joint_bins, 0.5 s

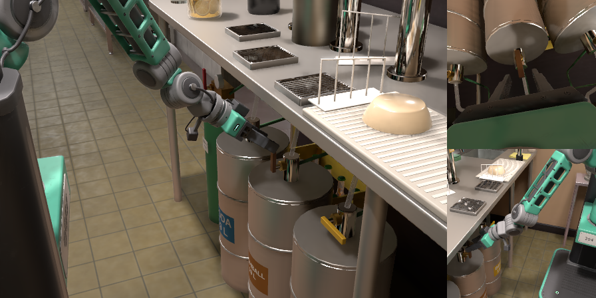R joints 48 43 10 102 28 -18 33, 351 -558 625, 9 -77 -63, 99 11 0, 54. Torso joints 331. Camera -680 -205 1174, 86 -20 -46, -25 -97 -3

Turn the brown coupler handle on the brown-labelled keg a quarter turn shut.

133 143 127 112 124 129 122 27 128
